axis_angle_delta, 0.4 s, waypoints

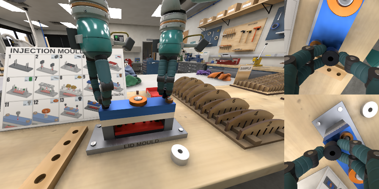R 481 -26 990, 0 1 -100, -98 19 0, 17, tips 0 -18 145, 12 16 147, -12 15 146. L 395 126 991, 1 1 -100, -78 -63 -1, 17, tips 0 18 145, 12 -16 146, -12 -17 146. Base. Head 7 22. Camera 200 11 1079, 92 11 -37, 12 -99 0

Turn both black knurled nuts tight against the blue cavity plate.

right position: 0.0 -0.3 0.0; rotation: 0.00 0.00 -1.00 52.3; gripper: 0.2; thumb: 0.0 1.4 -0.6; index: 0.0 -1.2 -0.4; middle: 0.0 -0.9 -0.3
left position: -0.2 0.1 0.0; rotation: 0.01 0.01 -1.00 48.3; gripper: 0.2; thumb: 0.0 -1.4 -0.6; index: 0.0 1.1 -0.4; middle: 0.0 1.0 -0.3
base: 0.0 0.0 0.0
head: -0.1 0.0
